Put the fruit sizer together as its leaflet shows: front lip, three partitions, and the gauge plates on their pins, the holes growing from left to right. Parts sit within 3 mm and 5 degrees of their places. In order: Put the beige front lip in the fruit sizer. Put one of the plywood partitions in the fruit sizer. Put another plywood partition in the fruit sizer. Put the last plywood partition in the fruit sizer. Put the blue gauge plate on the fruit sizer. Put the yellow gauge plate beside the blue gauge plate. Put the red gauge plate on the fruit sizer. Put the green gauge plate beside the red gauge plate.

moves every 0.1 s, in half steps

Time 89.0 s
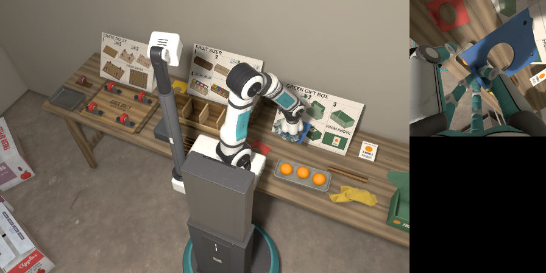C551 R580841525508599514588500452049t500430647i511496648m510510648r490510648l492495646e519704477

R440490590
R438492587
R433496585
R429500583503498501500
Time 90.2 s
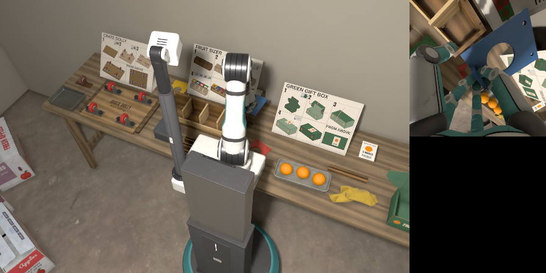C551 R528845577509598515588499453049t500430647i511496648m510510648r490510648l492495646e514708499

R407520547503498501500
R406520545
R404522542
R402524539
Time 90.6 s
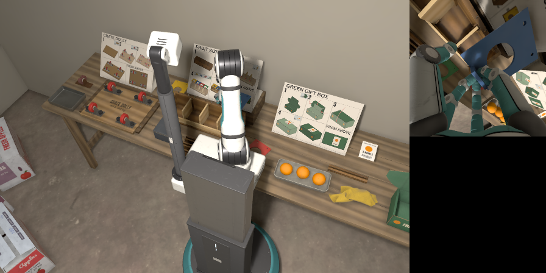C551 R510849587509598516589499453049t500430647i511496648m510510648r490510648l492495646e507712510

R401524534503500501500
R402524531
R401524530
R400524528
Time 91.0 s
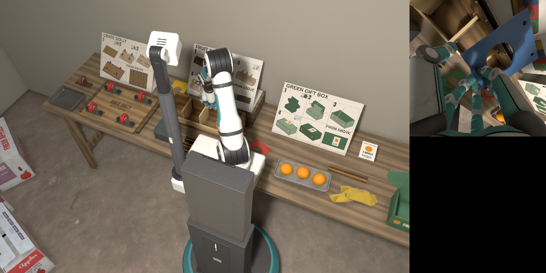C551 R486856595509598516588499453049t500430647i511496648m510510648r490510648l492495646e497718519

R399524526
R400524524
R405524520
R412522516
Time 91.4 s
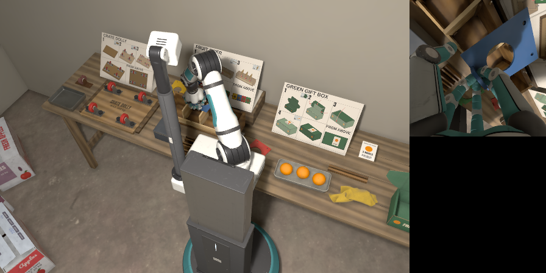C551 R464862601509598516588499453049t500430647i511496648m510510648r490510648l492495646e486726526

R427516511
R447510509
R472504503
R493500500
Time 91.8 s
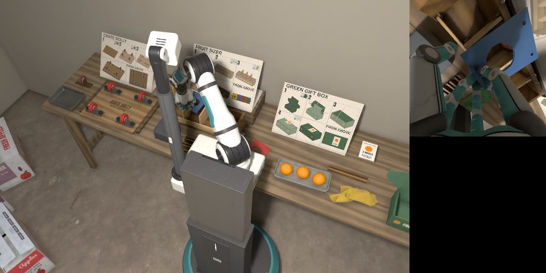C551 R452865604509598516588500453049t500430647i511496648m510510648r490510648l492495646e480731528

hold
hold
hold
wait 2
R501496495
